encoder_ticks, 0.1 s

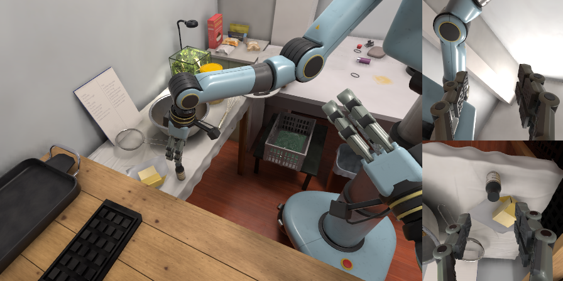R joints 43 -5 54 -13 -85 39, 637 -223 143, 19 -14 -97, 59 81 -1, 55. L joints 9 7 110 108 -88 -103, 375 50 422, -10 -98 16, 77 3 64, 60. Torso joints 499. Camera 667 271 670, -18 -68 -71, -95 31 -5
2535,1987,2658,1901,1083,2492,55,2149,2132,3297,3271,1043,877,60,499

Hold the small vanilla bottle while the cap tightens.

done
